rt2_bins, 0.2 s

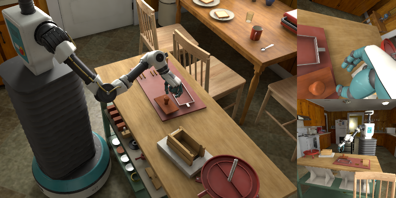R 427 -555 137, -14 -4 -99, 43 -90 -3, 37, tips 15 21 125, 24 72 126, 7 72 126, -10 40 66, -21 39 59. Base. Camera -482 -1336 1244, 49 52 -69, 73 -68 1

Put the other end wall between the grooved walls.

0 152 157 128 133 118 146 157 128 128 128 128 128 128 128 128 128 128 128 128 128 128 128 128 128 128
